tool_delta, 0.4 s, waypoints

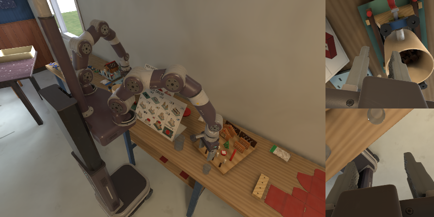R 230 753 517, -1 100 0, 33 1 -94, 72. L -285 734 1171, 0 100 -1, -94 0 -35, 33. Base. Camera 993, 0 65 76, 100 0 0

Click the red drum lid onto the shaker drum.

R501500597500501500500 L500499500 B500500500
